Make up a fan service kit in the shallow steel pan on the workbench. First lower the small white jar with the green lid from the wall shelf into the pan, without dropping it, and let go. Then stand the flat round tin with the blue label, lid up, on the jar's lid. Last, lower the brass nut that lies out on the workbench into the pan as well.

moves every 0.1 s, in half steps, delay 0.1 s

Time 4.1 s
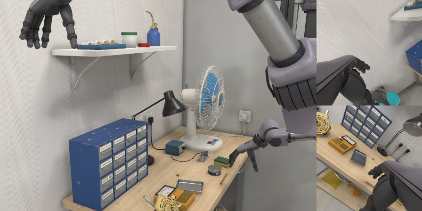C513 R597647575500600500412500548096t515488623i526605624m505606625r484606622l460602603e694584536 L433502442500600500588500452096t515512623i526395624m505394625r484394622l460398603e526463395

hold
B505501504
B517505514
B529509524
B533510526
B525507519
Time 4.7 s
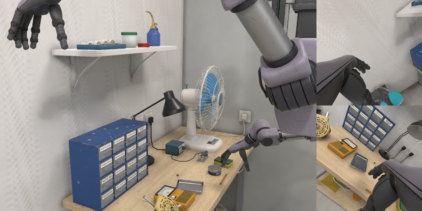C513 R584647576500600500410500544096t515488623i526605624m505606625r484606622l460602603e686584540 L427502436500600500590500456096t515512623i526395624m505394625r484394622l460398603e523463393

hold
hold
hold
hold
hold
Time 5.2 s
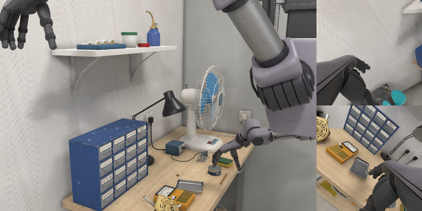C513 R578647576500600500409500542096t515488623i526605624m505606625r484606622l460602603e677584544 L423502433500600500591500458096t515512623i526395624m505394625r484394622l460398603e519463392

hold
hold
hold
R486486504502502501500
R471468509502502504500
R449444519503504508500
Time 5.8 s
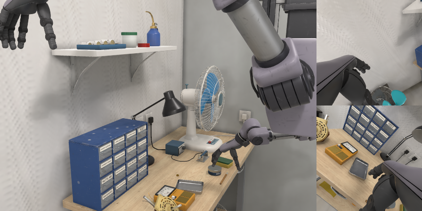C513 R576646577499600501410499543096t515488623i526605624m505606625r484606622l460602603e676584544 L423502433500600500591500458096t515512623i526395624m505394625r484394622l460398603e519463392

R436430524505506510500
R427420526506506511500
R424416524506506511500
R425416525506506511500
R422416525506506511500
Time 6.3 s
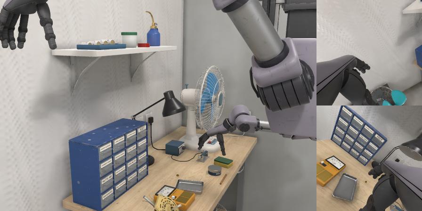C513 R561629582491600505412490546096t515488623i526605624m505606625r484606622l460602603e665592550 L423502433500600500591500458096t515512623i526395624m505394625r484394622l460398603e519462392

R425416525506506511500
R428414525506506511500
R431408525506506511500
R432406523506506511500
R438404520506506511500
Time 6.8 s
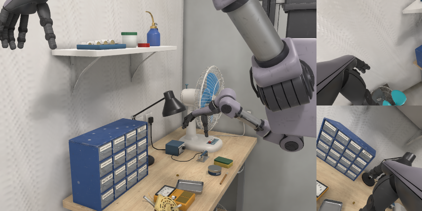C513 R541607588482598510416479550096t515488623i526605624m505606625r484606622l460602603e639604551 L423502433500600500591500458096t515512623i526395624m505394625r484394622l460398603e519462392

R440402520508504509500
R445398518508504509500
R447396518506504508500
R453394515506504508500
R458394514506502508500
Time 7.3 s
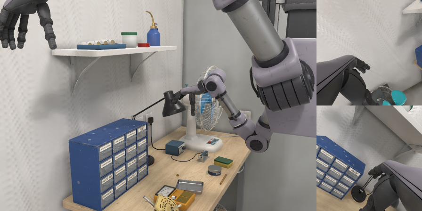C513 R525579594474595517421469552096t515488623i526605624m505606625r484606622l460602603e605606553 L423502433500600500591500458096t515512623i526395624m505394625r484394622l460398603e519462392

R461388514506502508500
R464392514505502507500
R464390511505502507500
R465390509506502508500
R465388509506502508500
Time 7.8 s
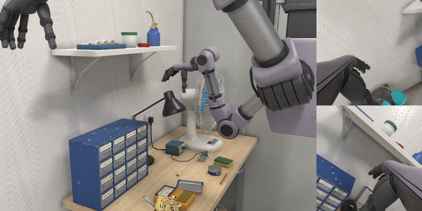C513 R515550597468592522424461552096t515488623i526605624m505606625r484606622l460602603e574592558 L423502433500600500591500458096t515512623i526395624m505394625r484394622l460398603e519462392

R467388511506502508500
R465386512506502508500
R464388511505502507500
R464390511505502507500
R461392511505502507500
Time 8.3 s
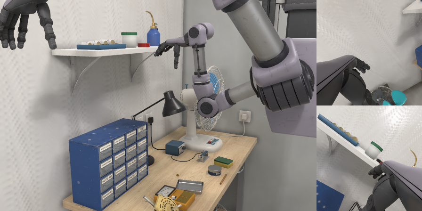C513 R506521600463589526428454552096t515488623i526605624m505606625r484606622l460602603e553570560 L423502433500600500591500458096t515512623i526395624m505394625r484394622l460398603e519462392

R453396517
R443402522502502501500
R431410527500502497500
R419420532497504495500
R406434538492504491500
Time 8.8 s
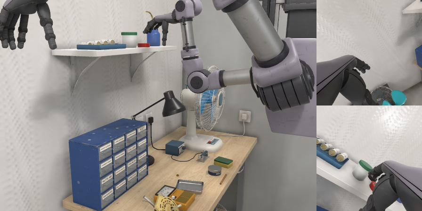C513 R491496605463589528428454552096t515488623i526605624m505606625r484606622l460602603e541543560 L423502433500600500591500458096t515512623i526395624m505394625r484394622l460398603e519462392

R401446541491502489500
R413460539491502489500
R423468534492502491500
R435476529494502492500
R448482523495502493500
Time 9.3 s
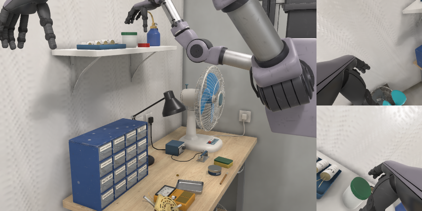C513 R470484614473594520425466557096t515488623i526605624m505606625r484606622l460602603e540512558 L423502433500600500591500458096t515512623i526395624m505394625r484394622l460398603e519462392

R464490517497502497500
hold
R495502503500500500500
R499502502
hold
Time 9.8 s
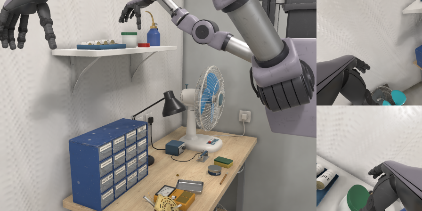C513 R464482616477595519425470558096t515488623i526605624m505606625r484606622l460602603e544494556 L423502433500600500591500458096t515512623i526395624m505394625r484394622l460398603e519463392

hold
hold
R495520506t500501500i500499500m500499500r500499500l500499501
R489542512t500504501i500496501m500495500r500495500l501497502
R488560514t500508501i499493501m500492500r501492500l501494503
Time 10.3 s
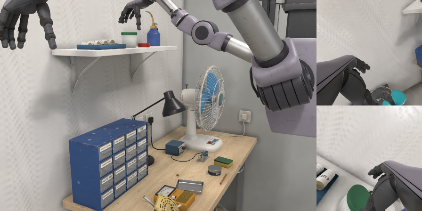C513 R463485617476595519425470558096t515489623i526604625m505606625r484605622l460601604e544495556 L423502433500600500591500458096t515512623i526395624m505394625r484394622l460398603e519462392

R491558511t500510501i499490501m500490500r501490500l502493504
R495550506t500511500i499489500m500489500r501490500l502492504
R497538503t500511500i499490500m500489500r501489500l502492503
R500518500t500511500i499490500m500489500r501489500l502491502
Rt500502500i500501500m500490500r501490500l501495501
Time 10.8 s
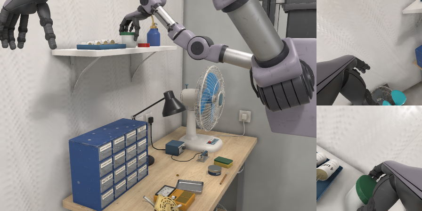C513 R462496619476595519425470558074t515502624i524591626m505591625r485591622l463590609e541509558 L423502433500600500591500458096t515512623i526395624m505394625r484394622l460398603e519463392

R500502500t500507500i500498500m500501500r500498500
Rt501515500i500495500m500501500
Rt501523499i499490500m500498499
Rt501522499i499489500m500494499l499504498
Rt502522498i499486500m500492499r500499500l499503498
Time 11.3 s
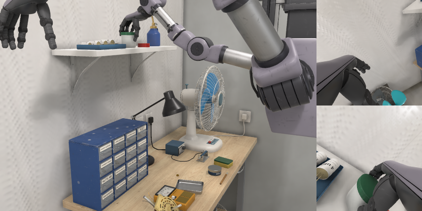C513 R462497619476595519425470558069t514506624i524591625m505591625r486585622l465582611e540510558 L423502433500600500591500458096t515512623i526395624m505394625r484394622l460398603e519463392

R500498500t502521499m500492500r500498500l500502498
R500486500
R504470495
R519462482502504501500t503522498
R535466466500510500500
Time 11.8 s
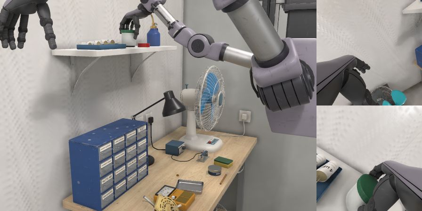C513 R462493618476595519425470559069t514506624i524590625m505590625r486584622l464583609e541507558 L423502433500600500591500458096t515512623i526395624m505394625r484394622l460398603e519463392

R553478445500514500500
R570484429500518500500
R581496419498520499500
R584502416498520499500
R579520425498518499500
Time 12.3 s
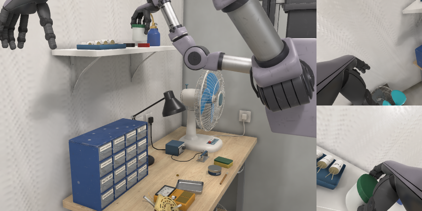C513 R479489603478595522434469569069t515506624i524590625m505590625r486584622l464584609e536519552 L423502433500600500591500458096t515512623i526395624m505394625r484394622l460398603e519463392

R571544437498516499500
R555574455
R539598473498506496500
R525612490498502496500
R515618498
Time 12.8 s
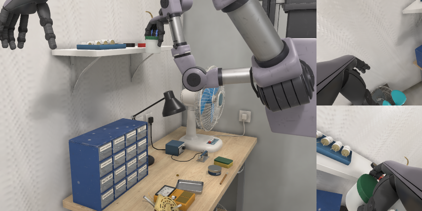C513 R493505591481595524441469575069t515506624i524590625m505590625r486584622l464584609e534538542 L423502433500600500591500458096t515512623i526395624m505394625r484394622l460398603e519463392

R511620502498498499500
R510620504500498500500
R513616503500496500500
R514614502
R517616502498496499500
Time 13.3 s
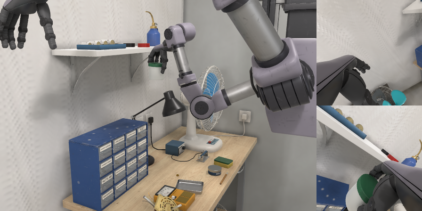C513 R496535591480595524439469573069t515506624i524590625m505590625r486584622l464584609e541565537 L423502433500600500591500458096t515512623i526395624m505394625r484394622l460398603e519463392

R520618501498496499500
R521616500500494500500
R523616498500494500500
R525614495500494500500
R527612497500494500500
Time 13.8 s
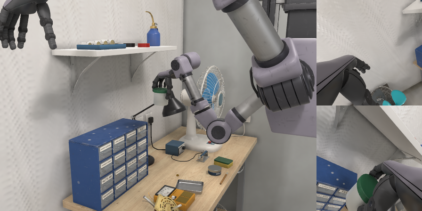C513 R502565591479595522436470571069t515506624i524590625m505590625r486584622l464584609e557589531 L423502433500600500591500458096t515512623i526395624m505394625r484394622l460398603e519463392

R528612495500492500500
R531612495500492500500
R535614493500492500500
R536610492500492500500
R536608492500490500500
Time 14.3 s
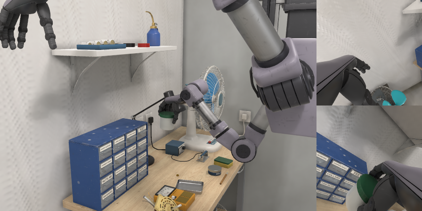C513 R509593590478595521432469566069t515506624i524590625m505590625r486584622l464584609e581605525 L423502433500600500591500458096t515512623i526395624m505394625r484394622l460398603e519463392

R536612492500490500500
R536612492500490500500m500493499
R536610492500492500500
R536612492500492500500
R536610492500490500500
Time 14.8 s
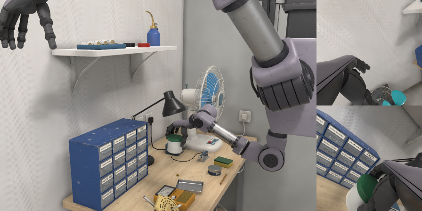C513 R519622588476595519426469560069t515506624i524590625m505589625r486584622l464584609e607612521 L423502433500600500591500458096t515512623i526395624m505394625r484394622l460398603e519463392

R536608492500490500500
R536608492500492500500
R533602492500492500500
R531592492500492500500
R525570495500494500500
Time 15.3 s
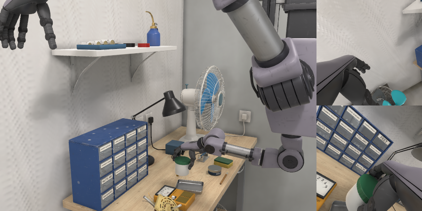C513 R527649586475595518422469554069t515506624i524590625m505589625r486584622l464584609e625612520 L423502433500600500591500458096t515512623i526395624m505394625r484394622l460398603e519463392

R517548496500496500500
R507524498
hold
hold
hold
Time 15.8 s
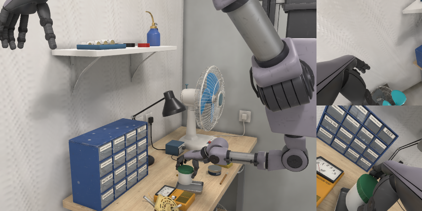C513 R531658585475595517420469552069t515506624i524590625m505589625r486584622l464584609e629612520 L423502433500600500591500458096t515512623i526395624m505394625r484394622l460398603e519463392

hold
hold
hold
hold
hold
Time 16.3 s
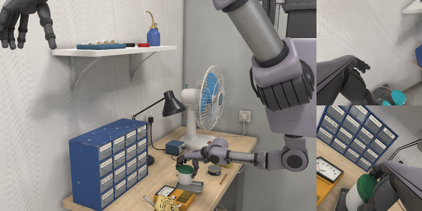C513 R531658585475595517420470552069t515506624i524590625m505589625r486584622l464584609e629612520 L423502433500600500591500458096t515512623i526395624m505394625r484394622l460398603e519463392

hold
hold
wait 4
R503516500
R503530500
R503536497
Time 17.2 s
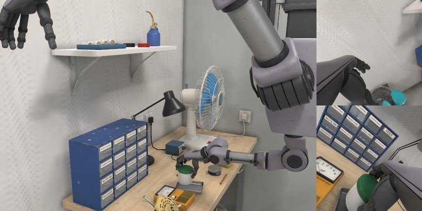C513 R531659585475595517420470552069t515506624i524590625m505589625r486584622l464584609e629612520 L423502433500600500591500458096t515512623i526395624m505394625r484394622l460398603e519463392

R501530498
R500522500
R499514502
hold
hold
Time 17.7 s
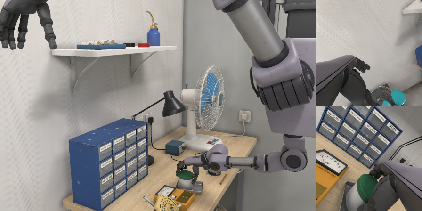C513 R531666585475595517420469552069t515506624i524590625m505589625r486584622l464584609e628612520 L423502433500600500591500458096t515512623i526395624m505394625r484394622l460398603e519463392

hold
hold
Rt501511500i500493501m500496500
R501500498t500499500i500499500m500499500
Ri500501500m500501500r500501500l500501500
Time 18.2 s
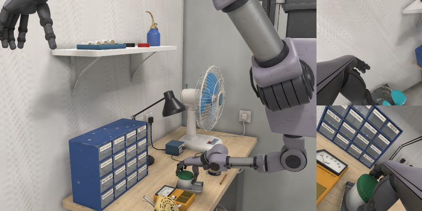C513 R531666585475595517420470552069t515506624i524590625m505590625r486584622l464584609e628612520 L423502433500600500591500458096t515512623i526395624m505394625r484394622l460398603e519463392

hold
Rt501500500i500501500m500501500r500502500l500502500
R502498501t500499500i500501500m500501500r500502500l500502500
R503486500t500495500i500505500m500505500r499506500l499505500
R504470498t500491500i501508500m500508500r499512500l498509498
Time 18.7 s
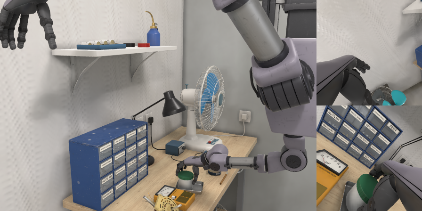C513 R531666585475595517420470552074t515503624i525592625m505591625r486585622l464586609e628612520 L423502433500600500591500458096t515512623i526395624m505394625r484394622l460398603e519463392

R505448497t500490500i501509500m500510500r499514500l498511496
R508434497t500490499i501508499m500511500r499512500l498510495
R516440506497500497500t500493499i501505499r499509500l498508496
R527462521494500495500r499506500
R541488544494500492500
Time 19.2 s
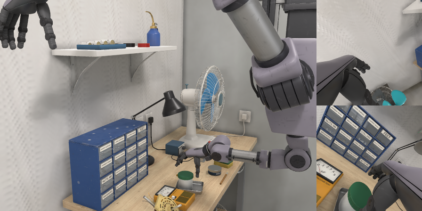C513 R533654584475595516420470552096t515490624i526604624m505605625r484603622l461598605e632611520 L423502433500600500591500458096t515512623i526395624m505394625r484394622l460398603e519463392

R554510560492500488500
R566522571490500484500
R570526577490502484500
R574528580491502486500
R574528580491500486500
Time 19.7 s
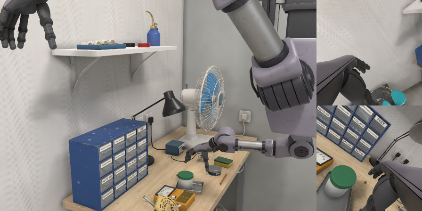C513 R547655599486599509418483554096t515488623i526605624m505606625r484606622l460602603e644606541 L423502433500600500591500458096t515512623i526395624m505394625r484394622l460398603e519463392

R573526577492500488500
R572524576494500489500
R570524572495502490500
R561520561495502490500
R546516545495500493500
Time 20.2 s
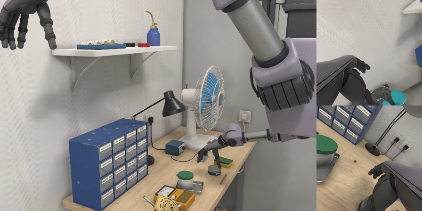C513 R566662619496600502417495555096t515488623i526605624m505606625r484606622l460602603e654592562 L423502433500600500591500458096t515512623i526395624m505394625r484394622l460398603e519463392

R532510533497500495500
R517506517
hold
hold
hold
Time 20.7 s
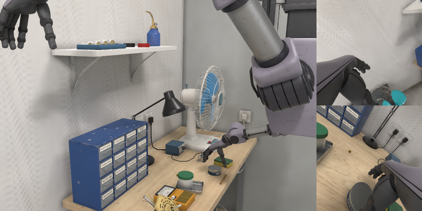C513 R574665626500600500417500556096t515488623i526605624m505606625r484606622l460602603e655588568 L423502433500600500591500458096t515512623i526395624m505394625r484394622l460398603e519463392

hold
R501514498t500503501i499492501m500496500r500497500l501498501
R503530500t500506501i499489501m500493500r501493500l501495503
R503542500t500509501i499487501m500490500r501491500l502493504
R503544500t500510500i499489500m500489500r501490500l501494503
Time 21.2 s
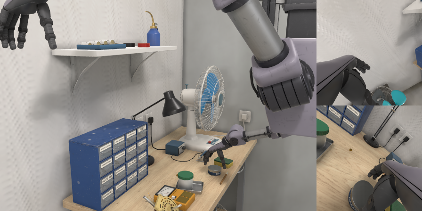C513 R574669626500600500417500556091t515493624i525596625m505601625r484601622l461599605e654590566 L423502433500600500591500458096t515512623i526395624m505394625r484394622l460398603e519463392

R503536500t500510500i499490500m500489500r501490500l501493503
R501526498t500511500i499490500m500489500r501489500l502493503
R500514500t500511500i500502500m500489500r501489500l502491502
R500506500t500504500i500498500m500501500r501494500l502492501
Rt501509501i500494500m500502500l501496500
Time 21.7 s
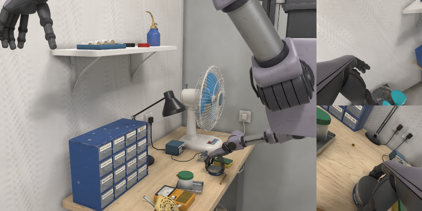C513 R574675626500600500417500556067t515505624i524587625m505586625r486584622l464585610e650594563 L423502433500600500591500458096t515512623i526395624m505394625r484394622l460398603e519462392

Rt501515500i499490500m500499500
Rt501516500i499490500
Rt501517499i499487500m500495500r500498500l500499500
Rr500497500l501497500
R500498500i499486499
R500484500l500499500
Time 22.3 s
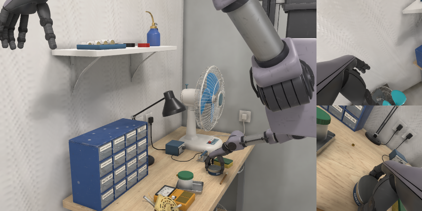C513 R574676626500600500417500556064t514508625i524586626m505587625r486581622l465581610e650594563 L423502433500600500591500458096t515512623i526395624m505394625r484394622l460398603e519463392

R498468499
R491446495500498500500
R480434483
R458436466500496500500
R440452447500496500500
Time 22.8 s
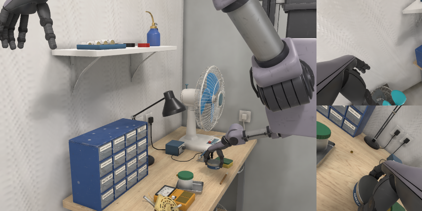C513 R572664624500600500417500555064t514508625i524586625m505587626r486581622l465581610e654590566 L423502433500600500591500458096t515512623i526395624m505394625r484394622l460398603e519463392

R422464432499494502500
R419470429500494500500
R417472428500492500500
R417472425500492500500t503517499m500496499
R417470422500490500500
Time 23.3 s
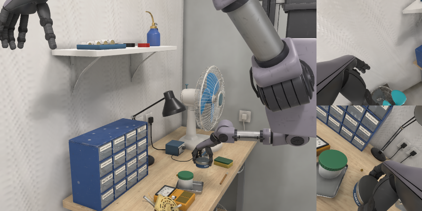C513 R552656606500600500414500550064t514508624i524586625m505587626r486581622l465581610e646600556 L423502433500600500591500458096t515512623i526395624m505394625r484394622l460398603e519462392

R418470423500490500500
R424474429499490502500
R433480437499492502500
R448498450500492500500
R464516466
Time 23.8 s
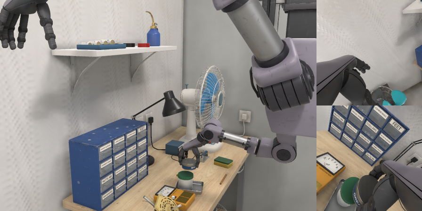C513 R535650590499600500410499544064t515508625i524586625m505587625r486581622l465581610e626610538 L423502433500600500591500458096t515512623i526395624m505394625r484394622l460398603e519462392

R483528483
R495530493
R498524499
R500518500
hold
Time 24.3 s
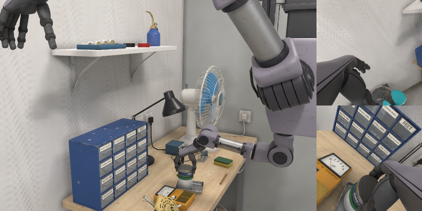C513 R530656585500600500409500542064t515508625i524586625m505587625r486581622l465581610e620612531 L423502433500600500591500458096t515512623i526395624m505394625r484394622l460398603e519462392

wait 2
Rt500512500i499490500m500497500
R500500500t500504500i500497500m500499500
Rt500499500i500501500m500501500
Rr500501500l500501500
Rm500501500r500502500l500502500
Rt500499500i500501500m500501500
Rt500497500i500503500m500503500r500504500l499503500
R500498500t500493500i501507500m500506500r499509500l498507499
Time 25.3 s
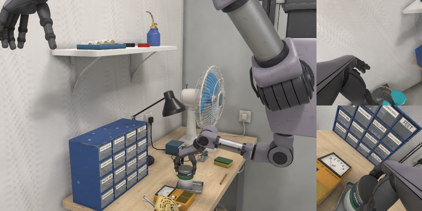C513 R530656585500600500409499542069t515505624i524589625m505589625r486582622l464583610e620612531 L423502433500600500591500458096t515512623i526395624m505394625r484394622l460398603e519463392

R500488500t500490500i501509500m500509500r499515500l497512497
R500476500t500489500i501510500m500511500r499515500l497512496
R500460503500498500500t500490499m500511500r499514499l498511495
R502448504i501506500m500507500
R507446517
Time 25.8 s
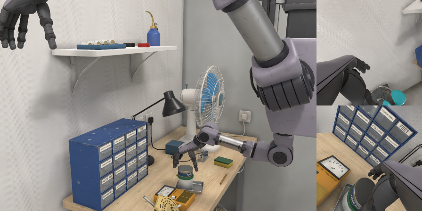C513 R530652585499600500409499542095t515492624i525601625m505602625r484601622l461597606e620612532 L423502433500600500591500458096t515512623i526395624m505394625r484394622l460398603e519463392

R510456528498498499500r500501500l500501500
R512468532l500499501
R509478526500498500500l500500501
R505490512500498500500
hold
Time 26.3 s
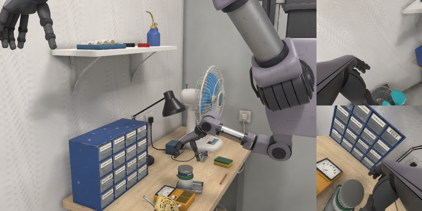C513 R532641591500600500408500540096t515489623i526604625m505605625r484605622l461600604e623610541 L423502433500600500591500458096t515512623i526395624m505394625r484394622l460398603e519463392

R500500500
hold
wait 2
Rm500499500
Rm500485500r501492501l500501500
Rt500499500m500460487r503463496l504481505
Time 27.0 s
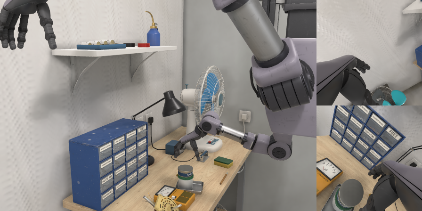C513 R533641591500600500408500540096t515489623i526604625m505604625r484605622l461599605e624610543 L423502433500600500591500458096t515512623i526395624m505394625r484394622l460398603e519463392

Rm500446464r505439470l510451496
Rt500499500m500457453r504448450l512440469
Rm500480464r501474454l507461452
hold
Rm500499494r500500491l500500485
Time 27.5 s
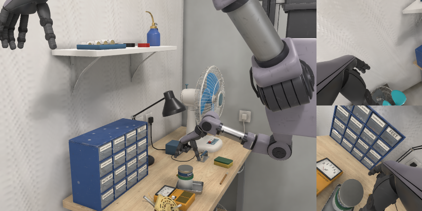C513 R533641591500600500408500540071t515488623i526604625m505544578r489540573l473536569e624610542 L423502433500600500591500458096t515512623i526395624m505394625r484394622l460398603e519463392

Rr500500495l500500495
Rl500500497
hold
hold
R501506511t500505501i500497501
R502512525t500508501i499493501
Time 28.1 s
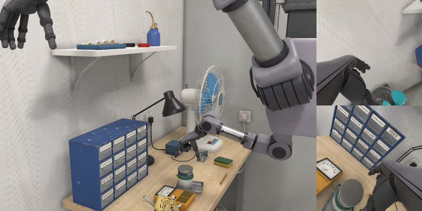C513 R533641591500600500408500540071t515488623i526604625m505544574r489540566l473537560e624610542 L423502433500600500591500458096t515512623i526395624m505394625r484394622l460398603e519463392

R503518542t500511501i499490501
R502526552t500511500i499489500
R497536561t500511496i499490496
R493544566t500511491i499490492
R486554562t500510487i499490488
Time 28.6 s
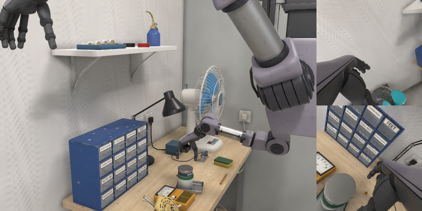C513 R533647602500600500408500540048t515504624i524589625m505544574r489540566l473537560e624607551 L423502433500600500591500458096t515512623i526395624m505394625r484394622l460398603e519463392

R480558554t500510488i499491488
R472564547500502500500t500510492i499491492
R469564539t500510496i499490496
R468568533t500502499i500497498
R474570527502502501500t501505499i500494498m500500498r500501498l500500498
